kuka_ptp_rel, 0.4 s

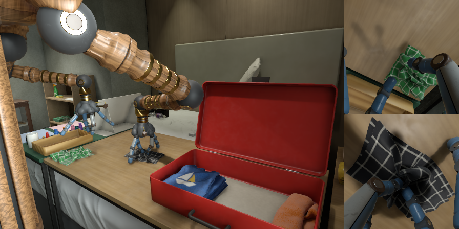R joints 15 63 -99 89 62 -81 -16, 591 92 19, 0 0 -100, -9 100 0, 0, tips 0 -10 179, 116 0 177, 1 9 179, -116 0 177. L joints 85 81 -112 132 68 -80 131, 444 384 137, 0 0 -100, -18 -98 0, 40, tips 0 30 179, 140 0 163, 0 -30 178, -146 0 157. Torso joints 397. Base. Camera -184 -768 502, 75 63 -23, 64 -77 -4

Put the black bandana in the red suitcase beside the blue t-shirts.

R: PTP_REL {A1 0.38, A2 1.03, A3 1.17, A4 2.08, A5 0.83, A6 -1.90, A7 0.81}
R: GRIP(0.6)
L: PTP_REL {A1 0.06, A2 0.01, A3 -0.02, A4 0.08, A5 -0.04, A6 0.01, A7 0.02}
L: GRIP(40.1)
